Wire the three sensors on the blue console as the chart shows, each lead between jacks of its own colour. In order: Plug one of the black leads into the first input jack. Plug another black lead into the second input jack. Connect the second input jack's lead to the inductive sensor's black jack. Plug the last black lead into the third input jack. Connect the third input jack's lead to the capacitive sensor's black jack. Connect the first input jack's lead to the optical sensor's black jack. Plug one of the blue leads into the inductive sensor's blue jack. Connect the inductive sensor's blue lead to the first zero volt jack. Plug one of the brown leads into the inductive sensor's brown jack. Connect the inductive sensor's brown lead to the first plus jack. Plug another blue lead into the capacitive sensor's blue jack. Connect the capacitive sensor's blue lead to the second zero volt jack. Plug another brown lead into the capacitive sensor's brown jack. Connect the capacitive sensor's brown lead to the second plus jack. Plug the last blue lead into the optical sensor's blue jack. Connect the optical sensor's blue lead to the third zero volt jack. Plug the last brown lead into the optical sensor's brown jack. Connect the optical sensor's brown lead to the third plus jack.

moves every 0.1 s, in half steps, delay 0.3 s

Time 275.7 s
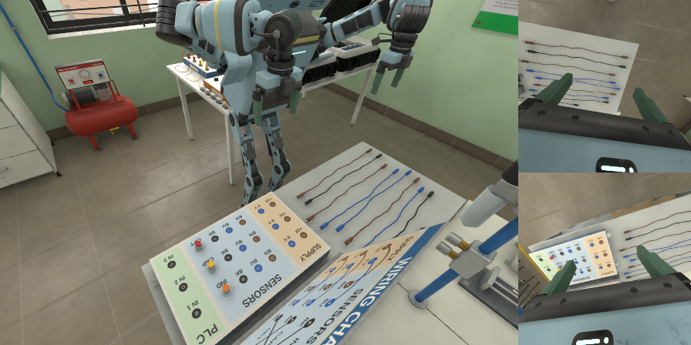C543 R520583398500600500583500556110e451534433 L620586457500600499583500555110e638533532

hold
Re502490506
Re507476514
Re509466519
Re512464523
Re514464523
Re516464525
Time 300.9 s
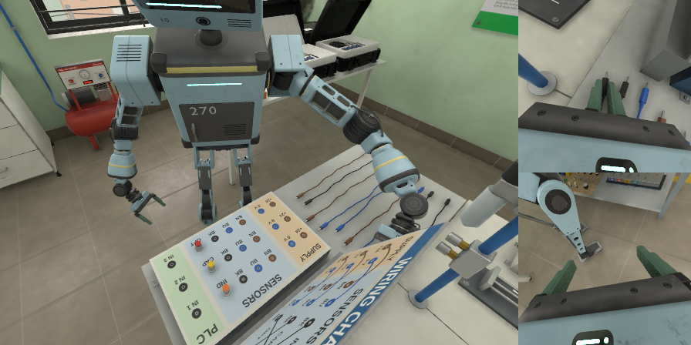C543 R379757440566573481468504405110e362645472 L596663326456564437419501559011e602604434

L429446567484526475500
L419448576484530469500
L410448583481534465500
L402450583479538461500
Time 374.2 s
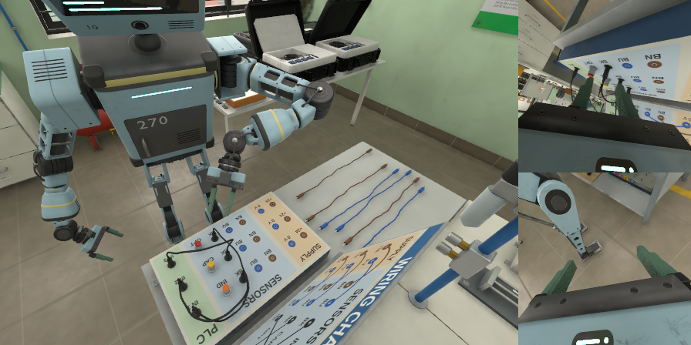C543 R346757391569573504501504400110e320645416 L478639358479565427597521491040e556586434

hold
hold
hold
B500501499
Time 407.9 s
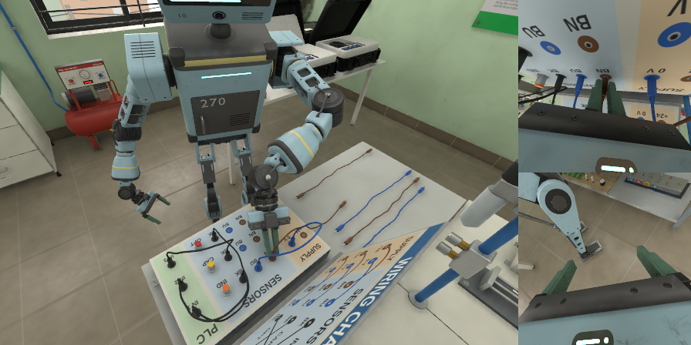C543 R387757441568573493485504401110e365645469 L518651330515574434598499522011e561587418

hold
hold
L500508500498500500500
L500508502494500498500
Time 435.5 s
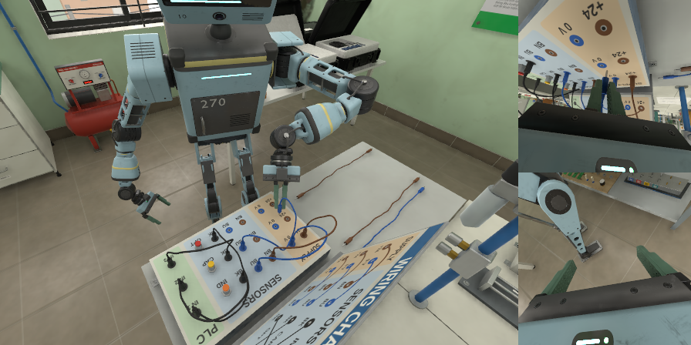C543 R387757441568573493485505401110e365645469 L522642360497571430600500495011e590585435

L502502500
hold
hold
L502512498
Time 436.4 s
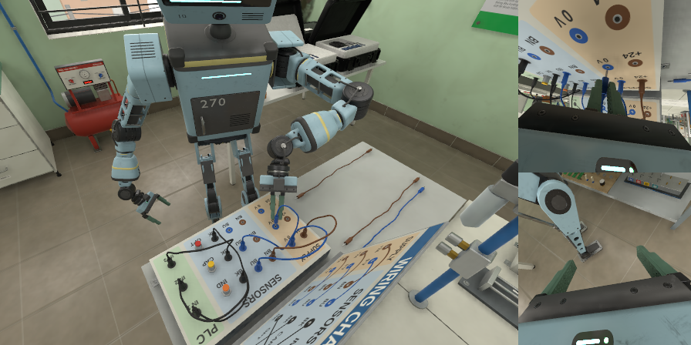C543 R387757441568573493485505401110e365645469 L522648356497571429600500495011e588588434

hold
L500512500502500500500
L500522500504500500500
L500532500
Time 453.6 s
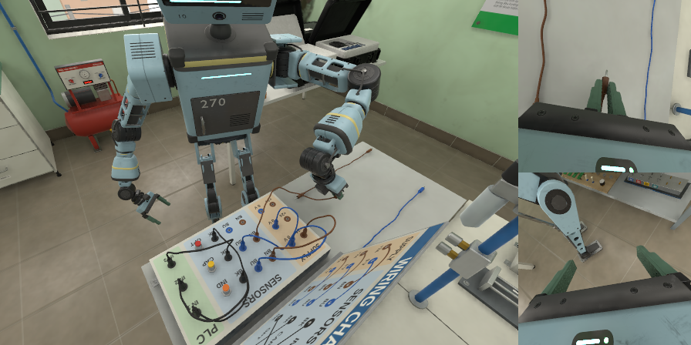C543 R387757441568573493485504401110e365645469 L578652386554584507554472421011e592573437

L441484482448478536500
L439484482451478540500
L437482483453480544500
L434482481455482547500e520526531
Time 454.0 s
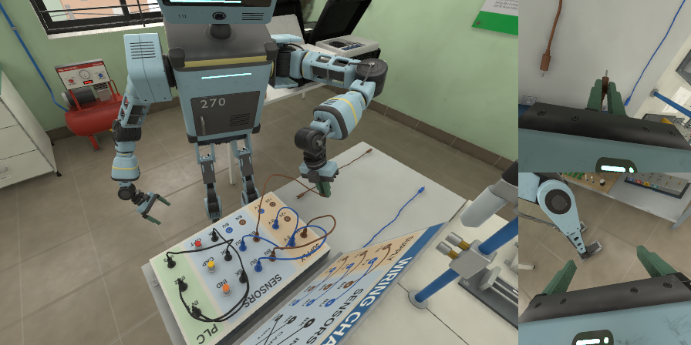C543 R387757441568573493485504401110e365645469 L564648383536591477573458447011e599572445

L432482475459482549500
L428484469464484551500
L425492459469486544500
L428502451478490534500
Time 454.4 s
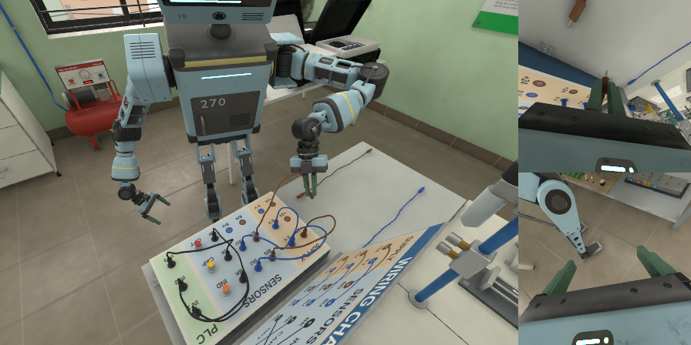C543 R387757441568573493485504401110e365645469 L551644379512585449592470473011e604577452

L452514449489496519500e473528466
L477522456e476514470
L492516473
hold
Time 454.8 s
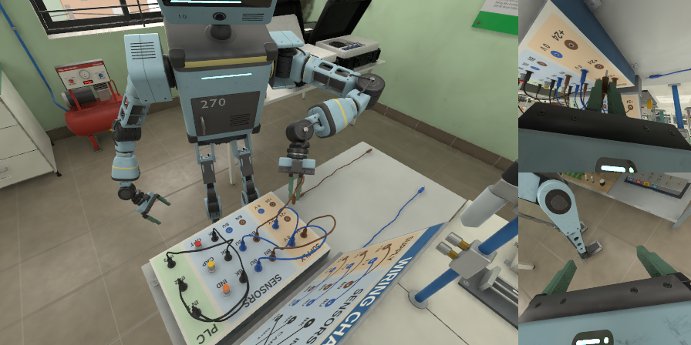C543 R387757441568573493485505401110e365645470 L533642369492572431599499487011e600588448

hold
hold
hold
L504512500
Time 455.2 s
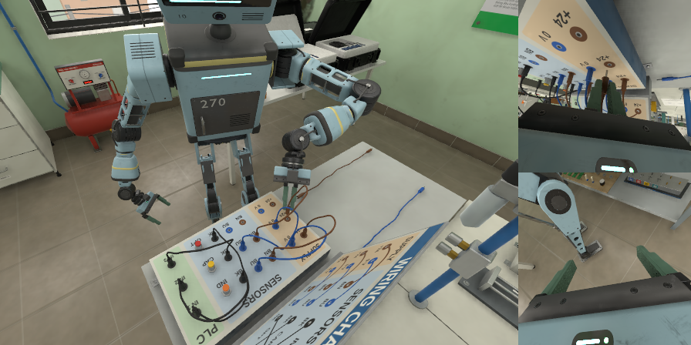C543 R387757441568573493485505401110e365645469 L532644364491571430599500487011e598589446

L506522498
L504522498
L500516500
hold
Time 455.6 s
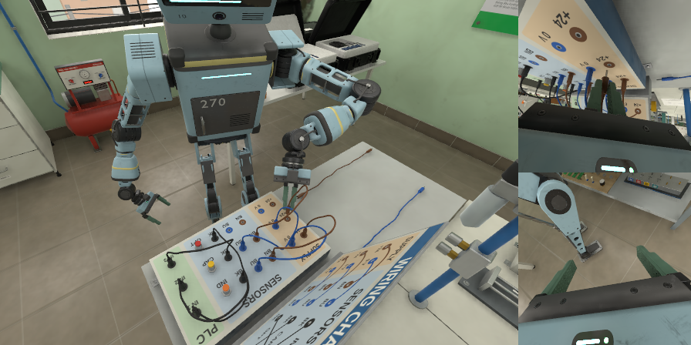C543 R387757441568573493485504401110e365645469 L532646364491571430599500487011e598591446

L502506502500500500500
hold
hold
L500512500504500500500
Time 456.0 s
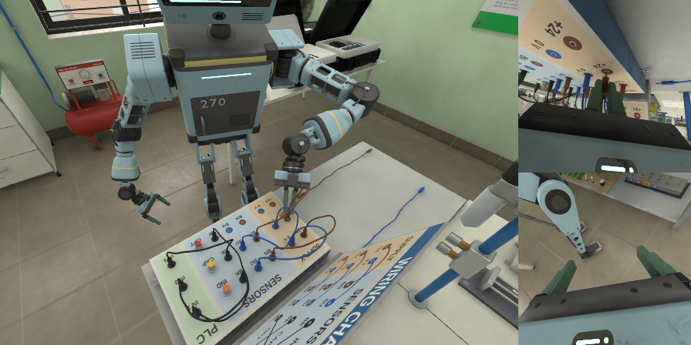C543 R387757441568573493485505401110e365645469 L532648364491571430599500487011e598592446

L502522500506500500500
L502530500
L502532502
L502532502504498498500
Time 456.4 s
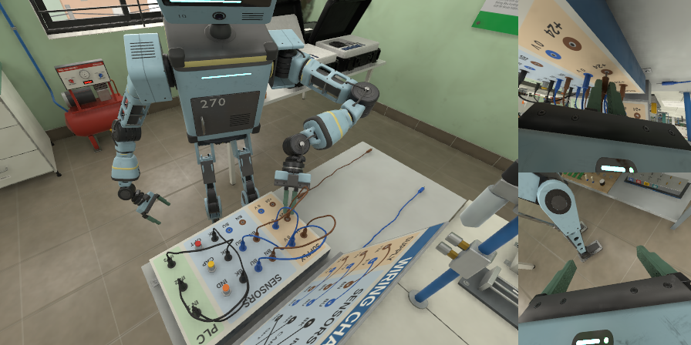C543 R387757441568573493485504401110e365645469 L532649364490571430599500487011e598593446

L502522502
L502512500e497492492
L502502500
L502498500
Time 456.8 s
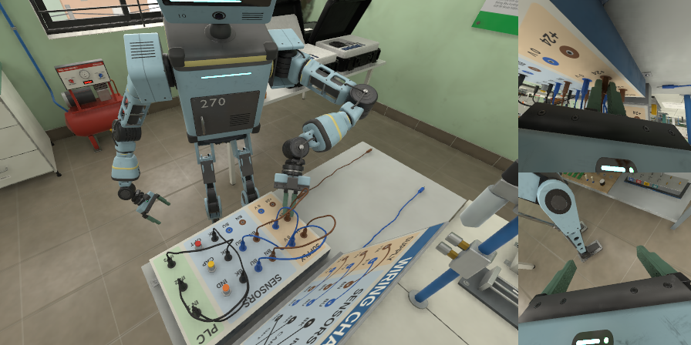C543 R387757441568573493485504401110e365645469 L532652364491570430599500487011e598594447

hold
hold
L502498502500500500517
hold
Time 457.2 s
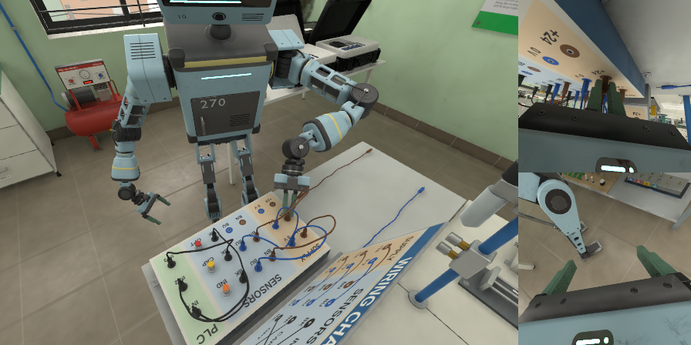C543 R387757441568573493485505401110e365645469 L532652363491572431599500487011e598593446

hold
L498500500
L498498502
L501484516
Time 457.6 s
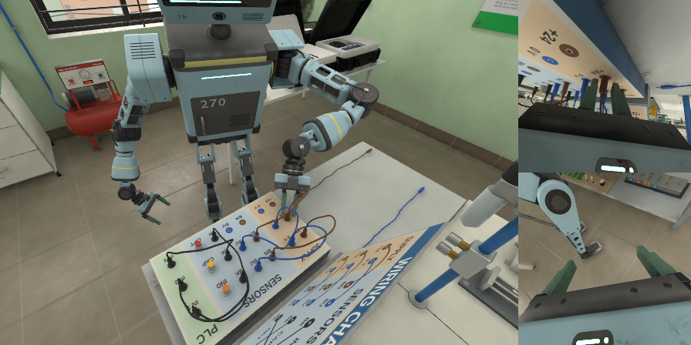C543 R387757441568573493485504401110e365645469 L533651364491572431599500487029e598593446

L506466532500498502500
L515454547503490512500
L526448552504480524512
L539454541505470538500e539484565
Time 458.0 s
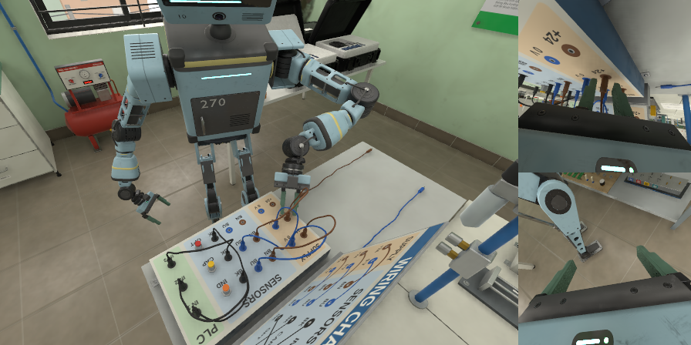C543 R387757440568573493485505401110e365645469 L533649366491572431599500487028e600591448

L550470522507462546500e535490566
L552486494508460550500e522500551
L548498474510458551500
L546504465512458551500
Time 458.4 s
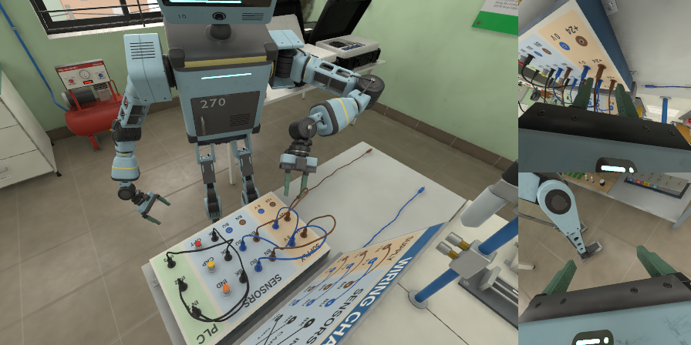C543 R387757441568573493485504401110e365645469 L538639375488572432599517501040e606588458

L541508463512458549500
L537508463511460547500
L535508463512460549500
L535510463514460549500
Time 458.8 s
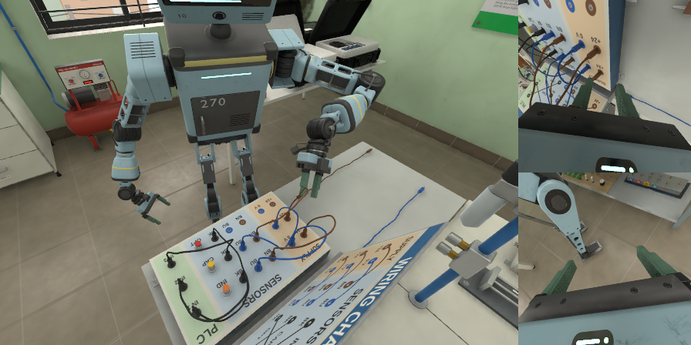C543 R387757441568573493485505401110e365645469 L549638371482572433580551533040e610589466

L536510465514460549500
L536508465516460549500e495506492
L536508465518462549500e495504488
L535506463517462547500
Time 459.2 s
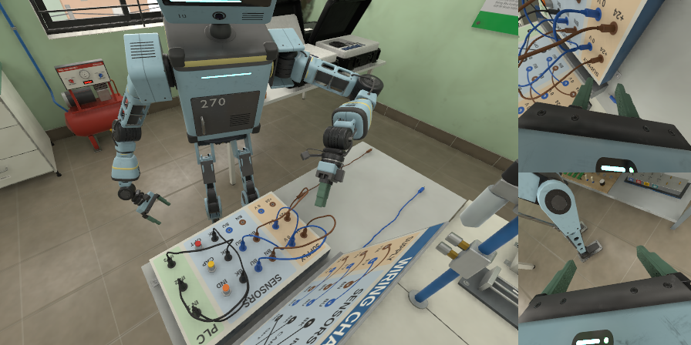C543 R387757441568573493485505401110e365645469 L558640362475570433537571560040e609593466

L535510463517460547500
L535508463519460547500
L537508463522462549500
L539510461521462547500
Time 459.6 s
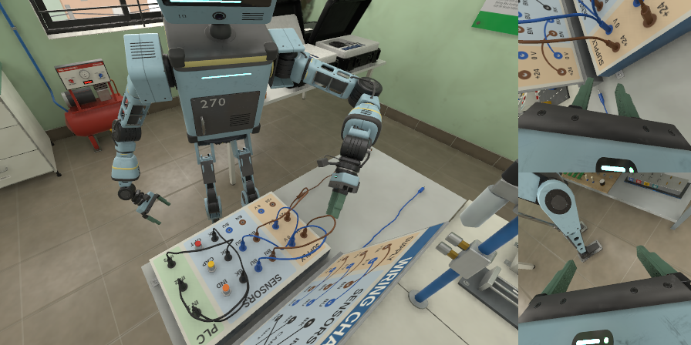C543 R387757441568573493485505401110e365645469 L565642356470569434497568573040e608595464

L539512459521462547500
L541516457523462546500
L541524457523464546500
L533538459523466542500
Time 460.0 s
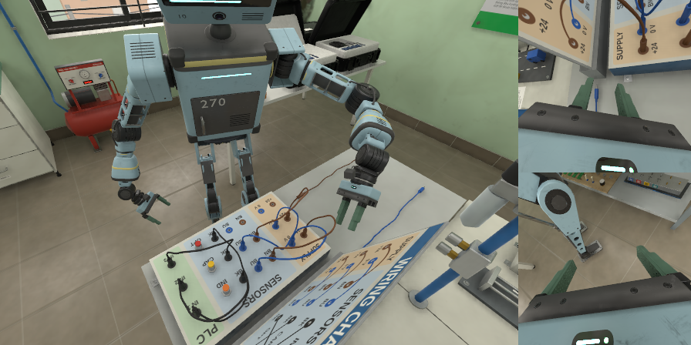C543 R387757441568573493485505401110e365645469 L574644346463567435449543574040e603599457

L521550464521470537500
L508552477512480523500
L499548490505492508500
L498528496
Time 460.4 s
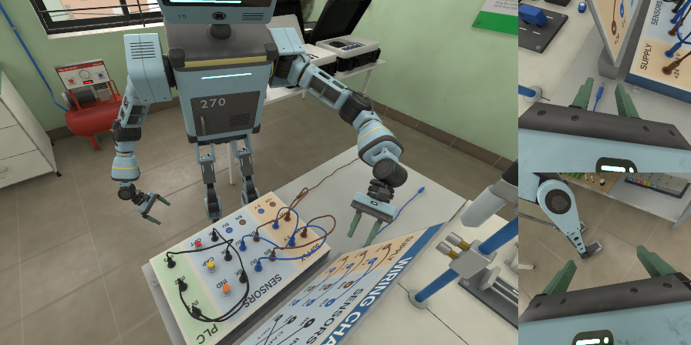C543 R387757441568573493485505401110e365645469 L581649338458565437424512564040e597603449

hold
hold
hold
L500520500500496500486
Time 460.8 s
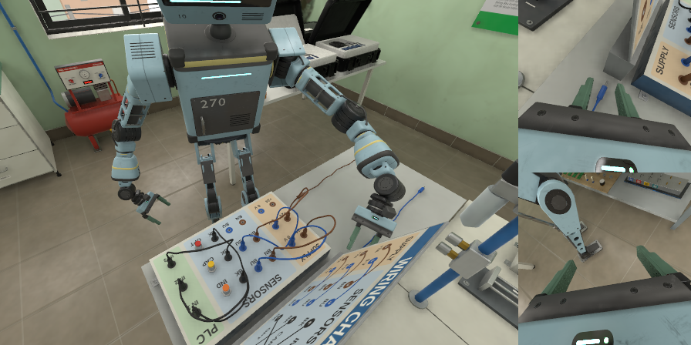C543 R387757441568573493485505401110e365645469 L581658335456564437418500557040e591608444

L498538502500492500500
L496544502e492514501
L498534502500498500500
L500522500
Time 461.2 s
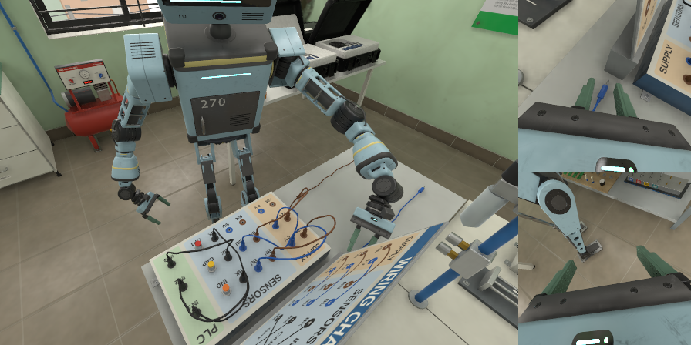C543 R387757441568573493485505401110e365645469 L581663335458564436416500555026e590610444

L500512500
L500506500500500500473
hold
hold
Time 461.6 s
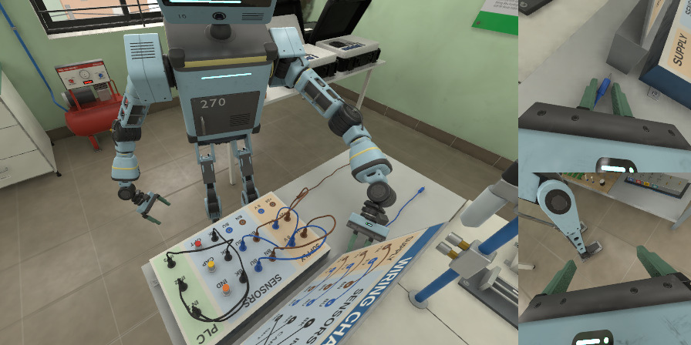C543 R387757441568573493485504401110e365645469 L581667335459564435416500554027e588611444

hold
hold
hold
L504484502
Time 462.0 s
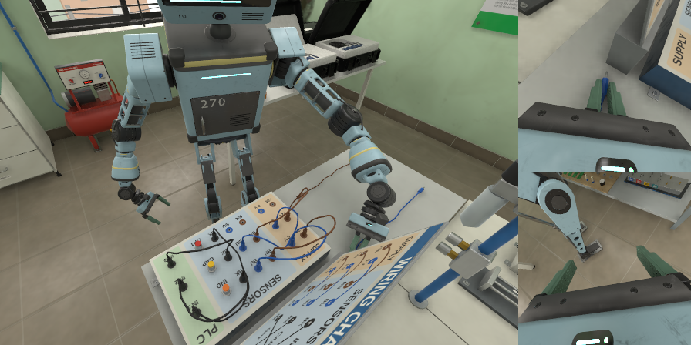C543 R387757441568573493485504401110e365645469 L581667335459564435416500554011e589611444

L505460508
L493436521495508488500
L481432537490516479500
L466442553488522471500
L451462566485526465500
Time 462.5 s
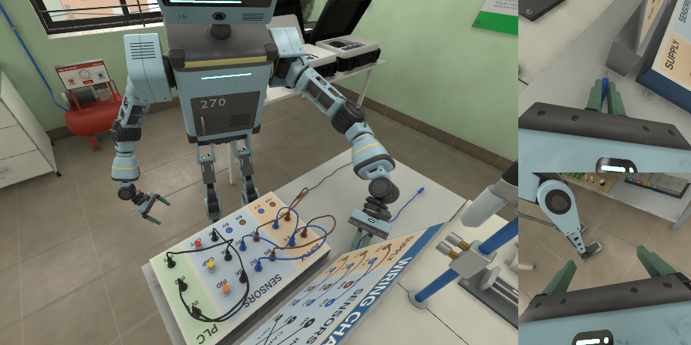C543 R387757440568573493485505401110e365645469 L581662336459564435416502554011e591609446

L439474575483532459500e544460559
L435478577481536455500e534462550
L435482575481538453500
L437484571482538451500
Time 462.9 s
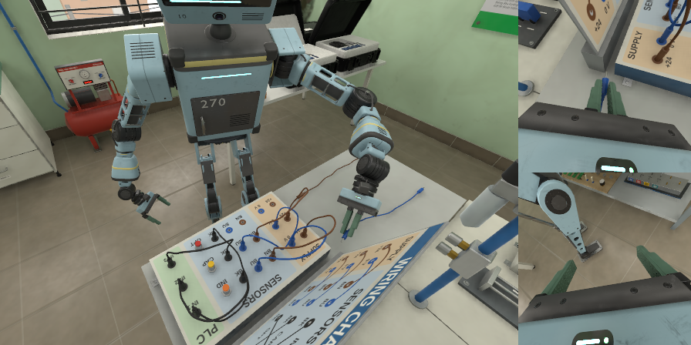C543 R387757441568573493485504401110e365645469 L571650351466567435433532568011e606599461

L439486569484538449500
L443484566486538449500
L443486566488540451500e507486510
L440486560488540451500e504486498
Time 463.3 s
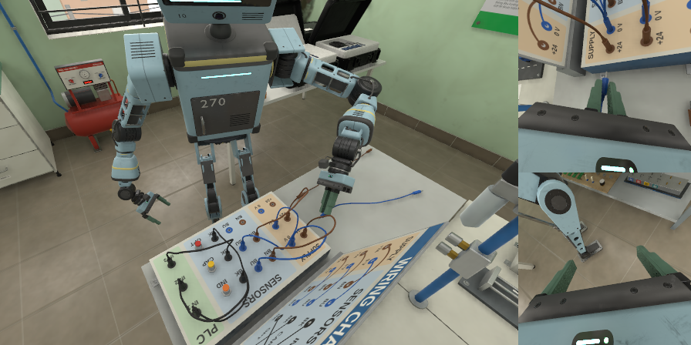C543 R387757441568573493485504401110e365645469 L559647365472569434466557574011e609595468

L437486551488540451500
L429486537490540449500
L423490518492540450500
L419494492494540450500e457492407
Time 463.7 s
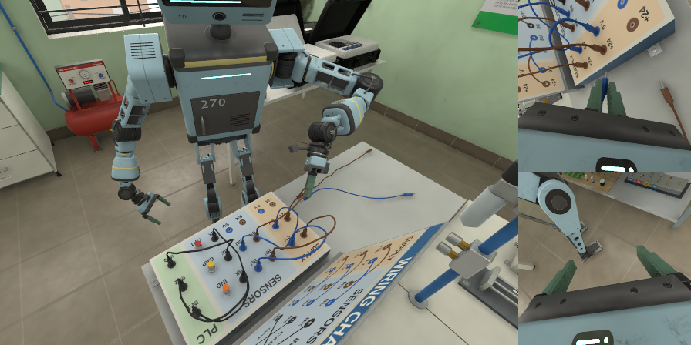C543 R387757441568573493485505401110e365645470 L546644379479572434513569571011e611592471

L418496474494540450500e444484392
L417496462494542450500e430478389
L417498458496542450500e420476393
L412494454498542450500e408468398
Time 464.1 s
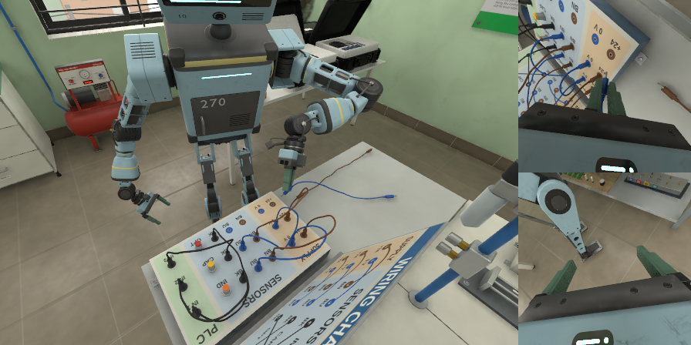C543 R387756440568573493485504401110e365645469 L527641380489574434562557553011e602591451

L408498453500542450500e397464405
L400498447500542450500e383462412
L398498443501538456500e376466425
L405504439502530466500e384480442
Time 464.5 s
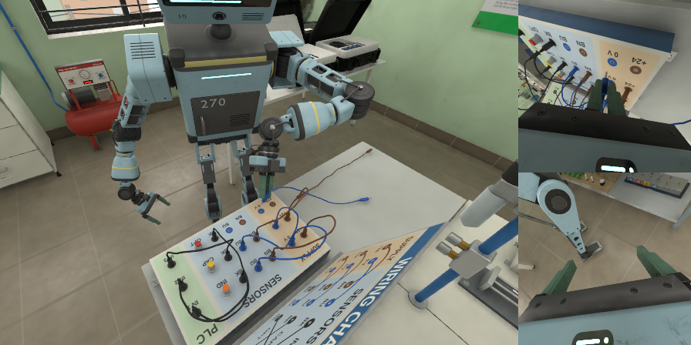C543 R387757441568573493485504401110e365645469 L511641372496576435589532531011e588586434

L425512439500520478500e405496463
L458518445499510490500e440508480
L485518459
L499514480
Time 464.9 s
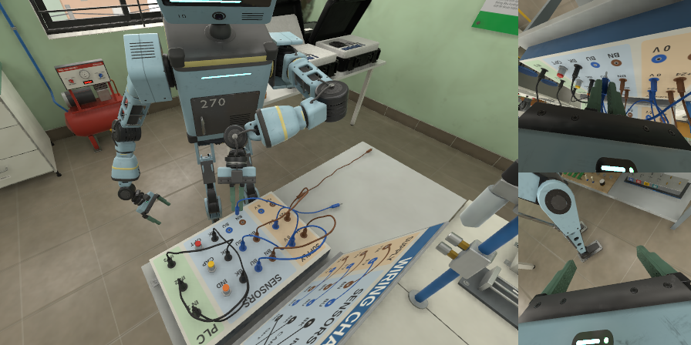C543 R387757441568573493485505401110e365645469 L488642357503577436600500506011e557580416

hold
L502500500
hold
L500504502
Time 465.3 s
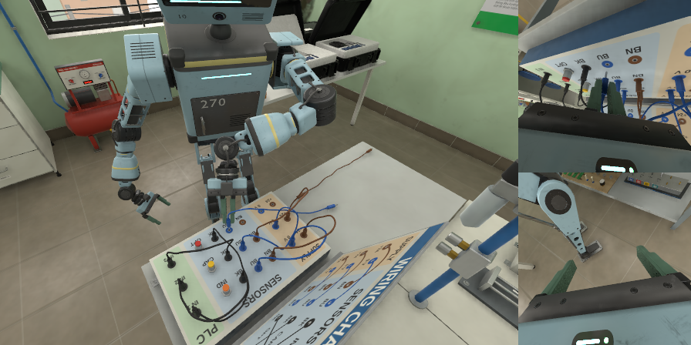C543 R387757441568573493485504401110e365645469 L486645352503577436600500504011e553582415

L498514504
L498522506
L498522506
L498516504
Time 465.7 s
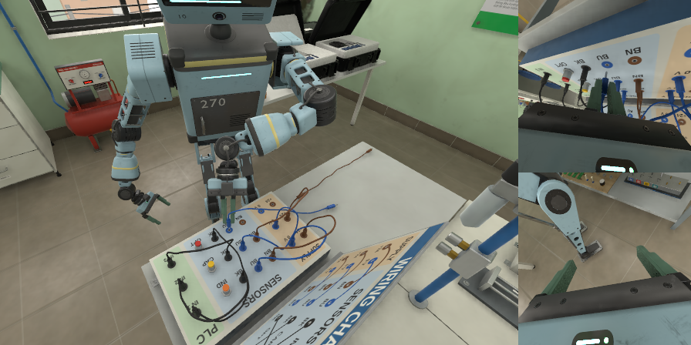C543 R387757441568573493485504401110e365645469 L486645352503577436600500505011e554582415

L500508500
hold
hold
L500512500504500500500
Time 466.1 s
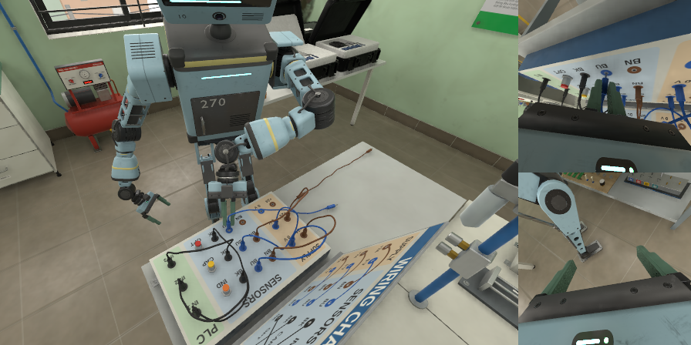C543 R387757441568573493485504401110e365645469 L486649353503576435600500504011e553585415

L500522500506500500500
L500530500
L500530500
L502530500
L502522500504500502500
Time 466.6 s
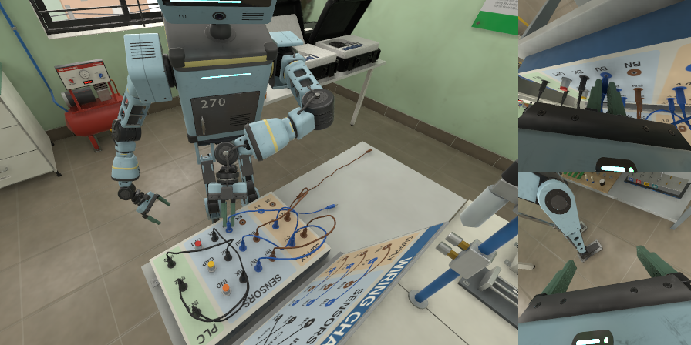C543 R387757441568573493485504401110e365645469 L486651352503577436600500504011e553586415

L502512500e500496500
L502500500
L500498500
hold
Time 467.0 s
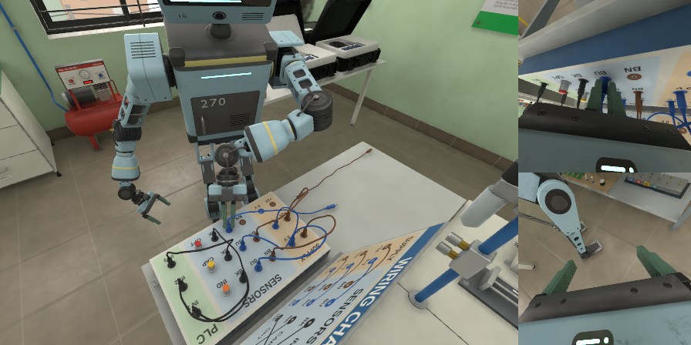C543 R387757441568573493485504401110e365645469 L486652352503576435600500505011e552586415

hold
hold
hold
L500498502500500500517
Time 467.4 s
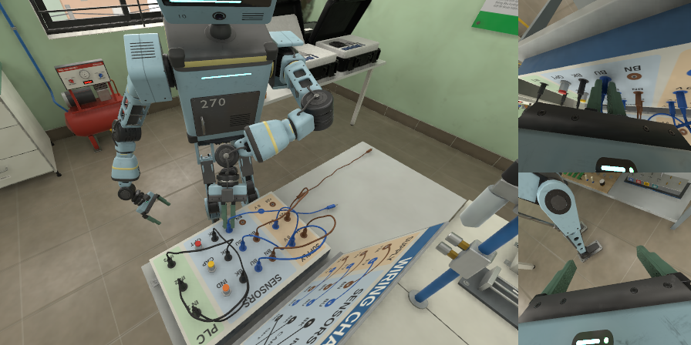C543 R387757441568573493485505401110e365645469 L486652352503578437600500505011e552586415

hold
hold
hold
L502492506
L501476520
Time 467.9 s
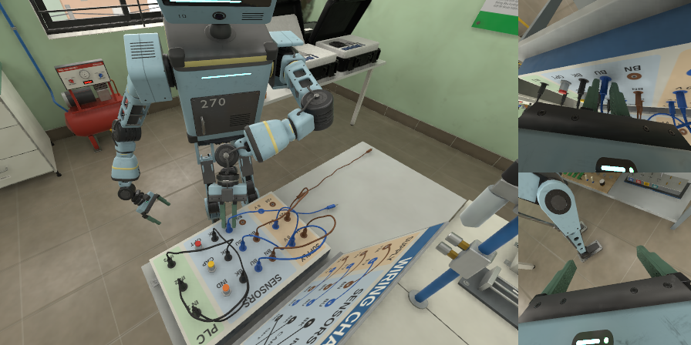C543 R387757441568573493485504401110e365645469 L486652353503578437600500505028e552586415

L515462541504502496500
L539458563507506487500
L566464577514512475512e549442514
L588476584523518462500e549434518
